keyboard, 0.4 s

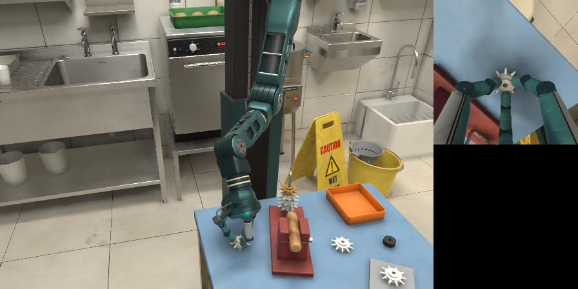R 49 703 716, 0 100 -1, -35 1 94, 20, tips 0 -17 152, 17 10 153, -17 10 153. Base. Camera 1591, -1 50 86, 100 2 0

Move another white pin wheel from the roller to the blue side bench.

> z9 thumb 0 -11 3 index 10 6 4 middle -10 6 4
